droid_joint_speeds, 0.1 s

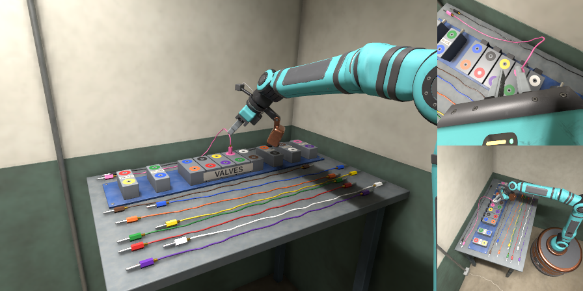R joints 9 8 93 31 48 116, 862 -44 166, 59 29 -75, 59 -79 15, 24. Base. Camera 11 512 452, 82 -48 -32, -50 -86 0

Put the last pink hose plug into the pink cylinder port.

[-0.22, 0.07, -0.03, 0.12, 0.09, -1.80, 0.78, 0.000, 0.000, 0.00]
